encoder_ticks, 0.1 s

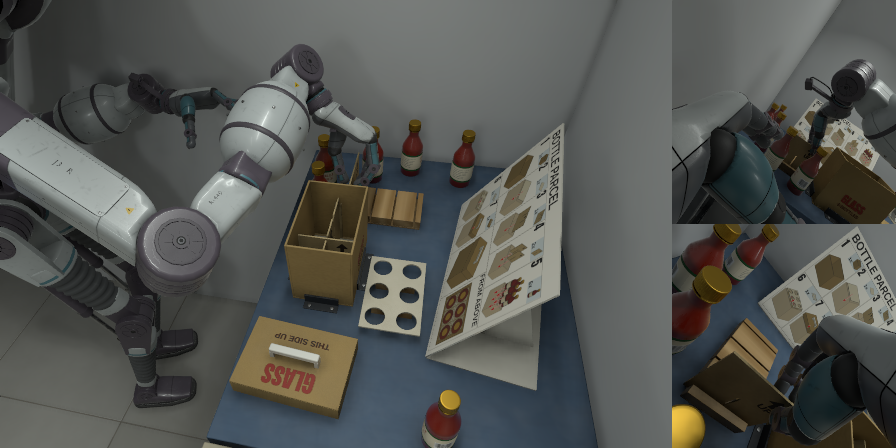R joints 65 34 -61 106 18 -110 65, 694 -180 119, -11 -30 -95, 92 -40 2, 13, tips 21 41 153, 30 75 154, 6 74 155. L joints -19 5 0 138 66 -38 11, 407 46 144, 29 -91 -28, -94 -23 -24, 119, tips 21 13 152, 30 -130 154, 6 -130 154. Torso joints 539. Camera 528 -943 776, 11 69 -72, 98 -20 -3
2785,2431,1355,3253,2250,794,2792,13,21,41,153,30,75,154,6,74,155,1828,2105,2051,3616,2796,1617,2169,119,21,13,152,30,-130,154,6,-130,154,539

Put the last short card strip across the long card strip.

2785,2431,1355,3253,2250,795,2792,7,21,43,153,30,71,154,6,69,155,1828,2105,2051,3616,2795,1617,2169,119,21,13,152,30,-130,154,6,-130,154,539
